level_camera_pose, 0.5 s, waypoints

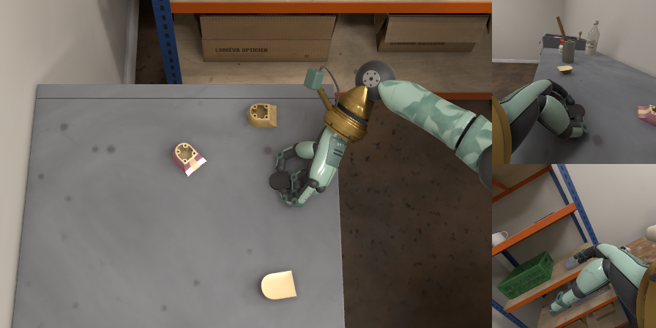R 526 782 560, -81 28 51, 53 -1 85, 81, tips 13 -10 103, 18 89 104, 3 90 105. L 46 1109 411, -77 63 -9, -11 0 99, 13, tips 15 -21 91, 15 -56 91, 5 -37 58. Camera 1109, 0 93 37, 100 0 0
R631696390419528551553499585081t500500500i500500500m500500500 L512777353423563491489500599013t500500500i500500500m500500500

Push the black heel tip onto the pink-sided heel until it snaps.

L509770353422563494493500600000t500499499i501504499m500500497
